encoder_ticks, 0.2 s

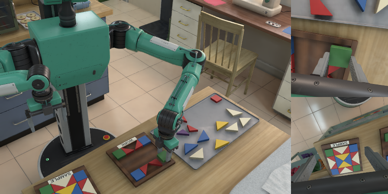R joints 105 56 -86 126 -74 98 -109, 443 -234 1042, 0 0 -100, 0 100 0, 110. L joints 84 36 -95 91 85 -82 -28, 631 179 829, -1 0 -100, 99 13 -1, 45. Torso joints 572. Base. Camera 1350 -375 1853, -67 41 -62, 50 86 4
3241,2690,1065,3478,1206,3163,804,110,3002,2458,969,3080,3017,1120,1734,45,572,0,0,2048

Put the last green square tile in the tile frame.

3241,2690,1065,3478,1206,3163,804,110,2995,2457,967,3077,3011,1126,1734,39,572,0,0,2048
